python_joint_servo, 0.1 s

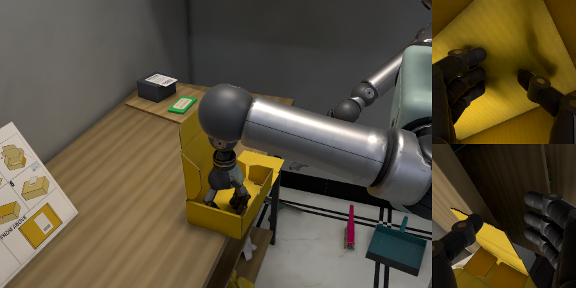R joints 100 101 -146 142 -5 -38 -77, 393 -308 4, 66 16 -74, -74 30 -60, 45, tips 0 -33 145, 23 30 147, 0 31 146, -23 31 146. L joints 104 9 -120 95 -60 13 41, 501 15 19, -2 -2 -100, 71 71 -2, 35, tips 0 24 143, 23 -27 146, 0 -28 146, -23 -29 146. Torso joints 687. Base. Camera 201 864 799, 30 -79 -54, -94 -35 -2
right.servo_j([1.753, 1.754, -2.555, 2.483, -0.089, -0.658, -1.353])
right.gripper.move(0.045)
right.move_thumb(0.000, -0.033, 0.145)
right.move_index(0.023, 0.030, 0.147)
right.move_middle(0.000, 0.031, 0.146)
right.move_ring(-0.023, 0.031, 0.146)
left.servo_j([1.821, 0.155, -2.089, 1.660, -1.056, 0.222, 0.708])
left.gripper.move(0.035)
left.move_thumb(0.000, 0.024, 0.143)
left.move_index(0.023, -0.027, 0.146)
left.move_middle(0.000, -0.028, 0.146)
left.move_ring(-0.023, -0.029, 0.146)
torso.move(0.687)
base.move(0.000, 0.000, 0.000)

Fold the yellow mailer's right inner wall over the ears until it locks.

right.servo_j([1.764, 1.707, -2.546, 2.467, -0.103, -0.666, -1.300])
right.gripper.move(0.046)
right.move_thumb(0.000, -0.032, 0.145)
right.move_index(0.023, 0.031, 0.147)
left.servo_j([1.805, 0.148, -2.101, 1.647, -1.050, 0.213, 0.704])
left.gripper.move(0.044)
left.move_thumb(0.000, 0.031, 0.145)
left.move_index(0.023, -0.030, 0.147)
left.move_middle(0.000, -0.030, 0.147)
left.move_ring(-0.023, -0.029, 0.147)
torso.move(0.686)
base.move(0.000, 0.000, -0.001)
